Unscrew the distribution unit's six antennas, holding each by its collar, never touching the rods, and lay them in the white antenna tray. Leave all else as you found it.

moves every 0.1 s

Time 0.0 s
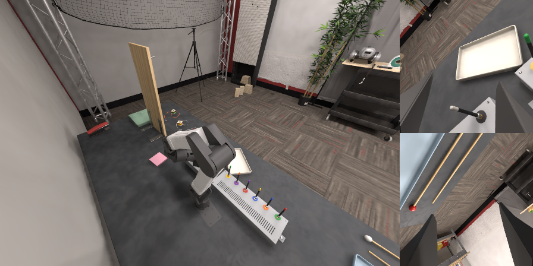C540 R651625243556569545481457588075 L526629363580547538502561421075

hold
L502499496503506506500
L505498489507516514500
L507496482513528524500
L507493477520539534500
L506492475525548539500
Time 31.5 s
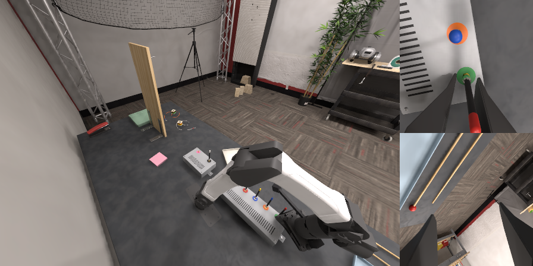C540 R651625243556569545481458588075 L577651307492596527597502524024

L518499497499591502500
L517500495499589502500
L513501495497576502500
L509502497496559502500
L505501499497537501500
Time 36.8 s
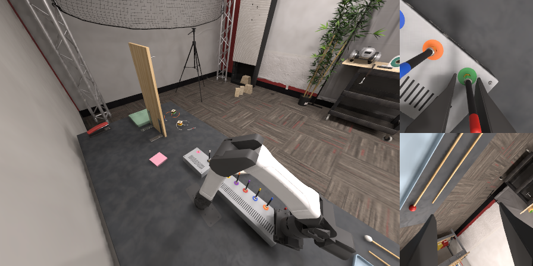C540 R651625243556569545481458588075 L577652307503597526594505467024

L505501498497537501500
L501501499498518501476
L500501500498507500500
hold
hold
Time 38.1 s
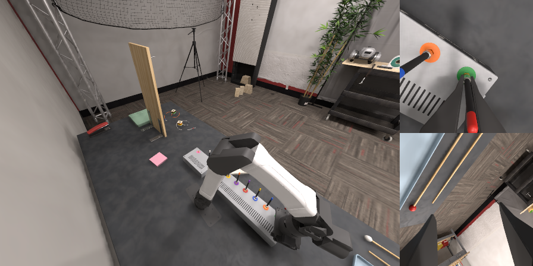C540 R651625243556569545481458588075 L577651307503596527594506466008

L482498501506411497500
L483499498506410497500
L484500495507410498500
L486501492507410499500
L488502490507409499500
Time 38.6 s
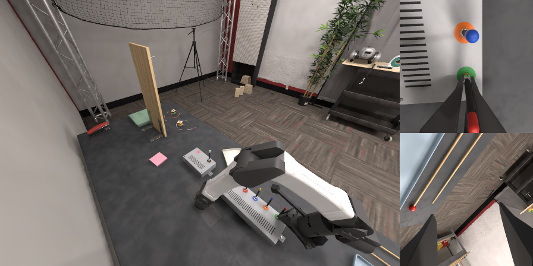C540 R651625243556569545481458588075 L577650307484596524583500556008

L492502488506409498500
L496502487505409497500
L501500486504410495500
L505499486502410493500
L509500486502410493500
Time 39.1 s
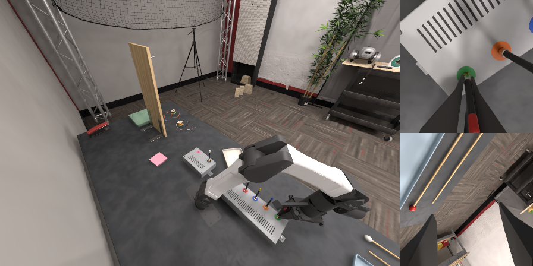C540 R651625243556569545481458588075 L576650306473596506501494600008

L511501486502412492500
L511501489502423493500
L509501492502439494500
L507500495501461495500
L504498497500480496516
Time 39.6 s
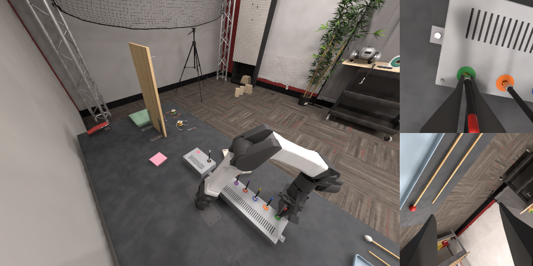C540 R651625243556569545481458588075 L576651306478597491429490570008

L503497498499492497500
L503497497499497497500
hold
L500497498499502498500
L495497500499519502500
L490498504499540507500
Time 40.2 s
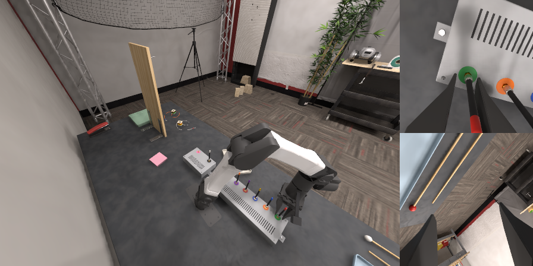C540 R651625243556569545481458588075 L576652306479597491426491566024

L491496507497562509500
L495496509496577509500
L498498511495585509500
L501496513495588508500
L506492513496589504500
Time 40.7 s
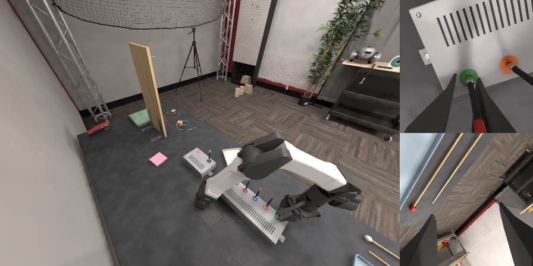C540 R651625243556569545481458588075 L576651305473596503480491598024

L510490512497589501500
L512492510497589502500
L515494508498589502500
L516496507499589502500
L516496505499590502500
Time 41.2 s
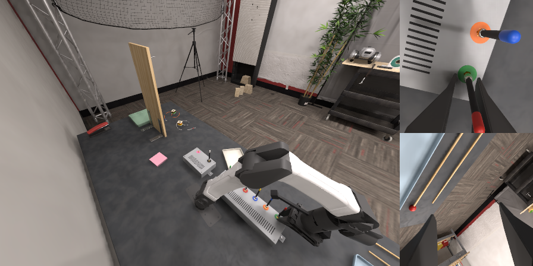C540 R651625243556569545481458588075 L577650306481596521569497573024

L517497502499590502500
L518497499499591502500
L519498497499591502500
L518500496499589502500
L513502496497576502500
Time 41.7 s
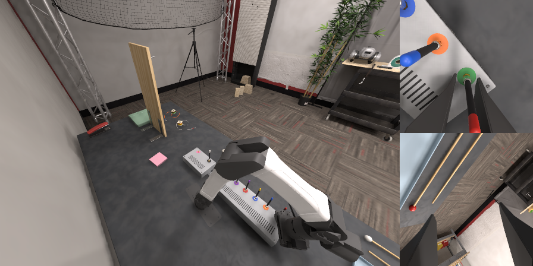C540 R651625243556569545481458588075 L577651307502596526597505476024

L508503497496560502500
L504501498497537501500
L501500499497518500476
L500500499498507500500
hold
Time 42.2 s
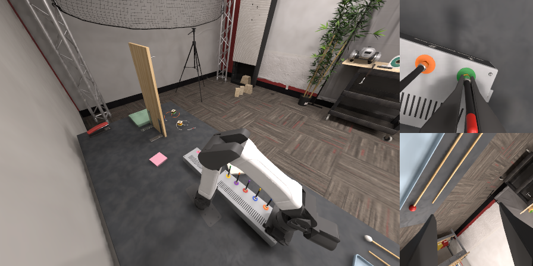C540 R651625243556569545481458588075 L577652308510597522576507435008

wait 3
L496499502502484499500
L493498504505467498500
L489498504506446498500
L485498505506429499500
L483498504505422498500
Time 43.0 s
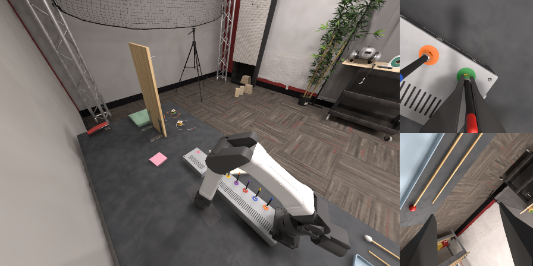C540 R651625243556569545481458588075 L577651308504596526592507461008

L483499501505419498500
L483499499505419498500
L484500496506419498500
L485501494506419499500
L487502492506419499500
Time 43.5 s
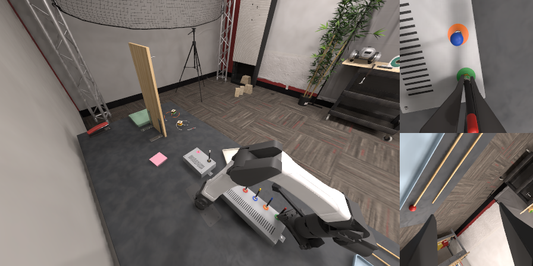C540 R651625243556569545481458588075 L577650307487596526590501543008

L490503491506418499500
L492504489506418499500
L496503489505418497500
L500502488503419495500
L503500488502419494500
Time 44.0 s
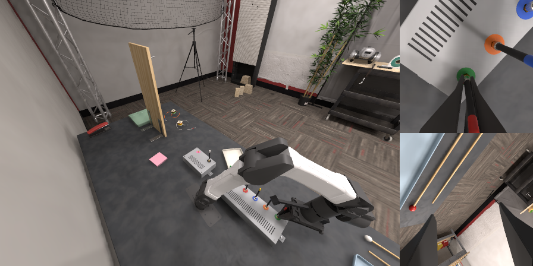C540 R651625243556569545481458588075 L576650307475596513533496594008

L507500488502420493500
L510500488502419492500
L512501489503421492500
L512501491502431493500
L510501493502446494500
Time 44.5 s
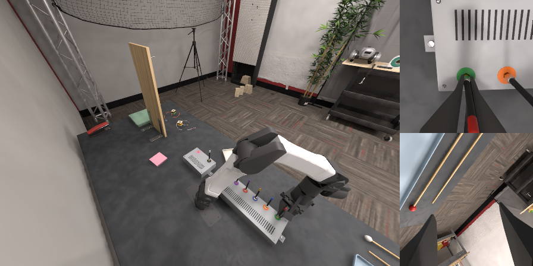C540 R651625243556569545481458588075 L576651306476597494444491582008

L507499495501465495500
L504498498500482496516
L503497498500492496500
hold
L502496498
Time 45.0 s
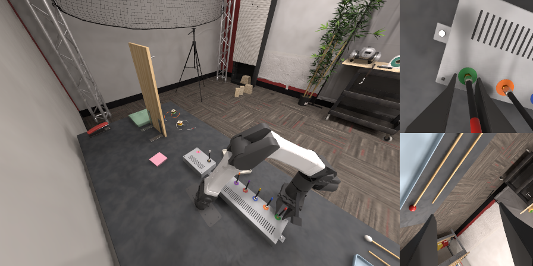C540 R651625243556569545481458588075 L576652306479597490424490565024

L500496499499502498500
L495496502499520502500
L490497505499542507500
L490495509497564509500
L494495510496580509500
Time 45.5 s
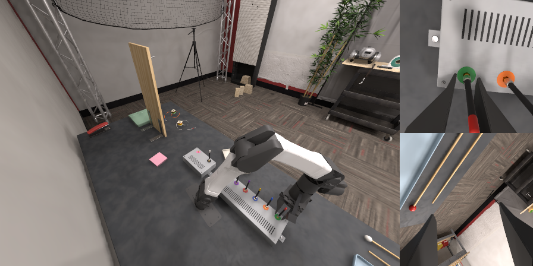C540 R651625243556569545481458588075 L576651306476597496447490584024

L497497512495588509500
L501496513495591508500
L507493512496592504500
L512491511497593501500
L512492510499593505500
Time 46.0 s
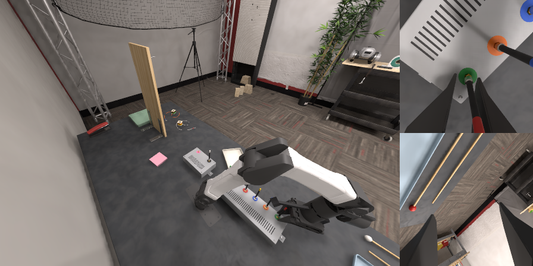C540 R651625243556569545481458588075 L576650306477596515541495591024

L513493509502593509500
L515491509509592511500
L518489509515591510500
L522489505519591507500
L526489501521591502500
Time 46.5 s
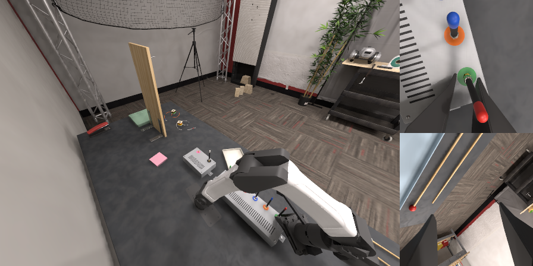C540 R651625243556569545481458588075 L577650307493591540599501514024

L528490496522591497500
L529490491521589493500
L524493490516578491500
L517494492511562491500
L510494496507539493500
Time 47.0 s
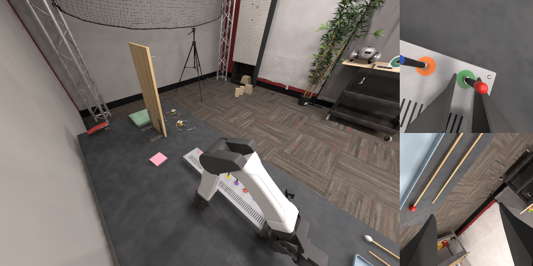C540 R651625243556569545481458588075 L578651307531584544577505437024

L503495500505519496500
L502496500503507498500
hold
hold
L499499501502501499476
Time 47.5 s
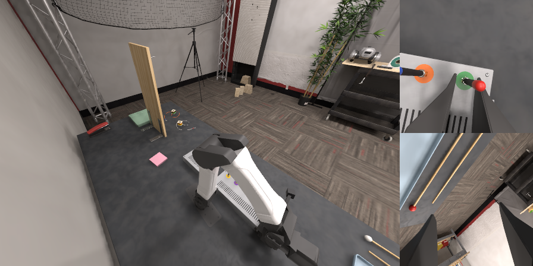C540 R651625243556569545481458588075 L578651307539583541567505426024

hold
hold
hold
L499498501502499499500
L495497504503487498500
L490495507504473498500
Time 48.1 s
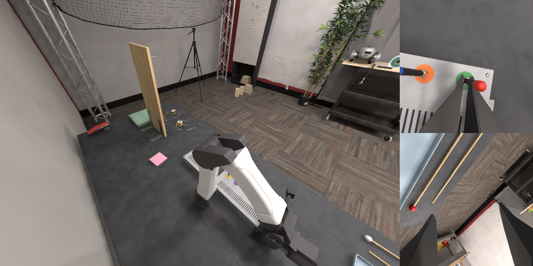C540 R651625243556569545481458588075 L578650308539582541567505426008

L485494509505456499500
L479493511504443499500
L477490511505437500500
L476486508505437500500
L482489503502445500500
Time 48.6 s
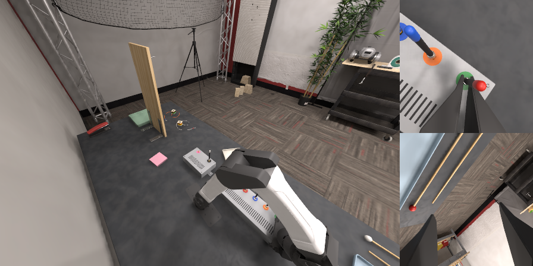C540 R651625243556569545481458588075 L579648308519580557593504463008

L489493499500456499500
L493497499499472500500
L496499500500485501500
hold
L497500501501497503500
